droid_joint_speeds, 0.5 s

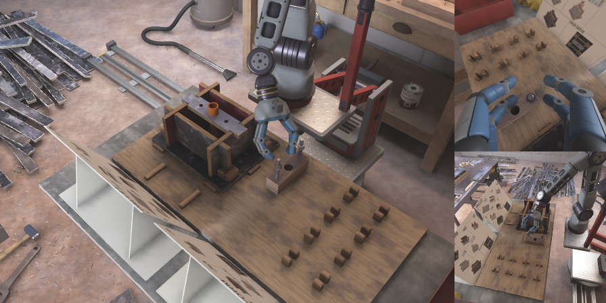R joints -20 1 139 80 27 -21, 672 258 1054, 33 59 -74, 87 -49 0, 43, tips 18 -30 147, 18 30 147, -18 30 147, -18 -30 147. Torso joints 399. Camera 1382 783 1984, -48 -49 -73, -70 71 -2

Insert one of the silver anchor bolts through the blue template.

[-0.03, 0.14, 0.03, 0.35, -0.03, -0.37, 0.80, 0.000, 0.017, 0.000, 0.000, -0.014, 0.000, 0.000, -0.014, 0.000, 0.000, 0.014, 0.000, 0.000]
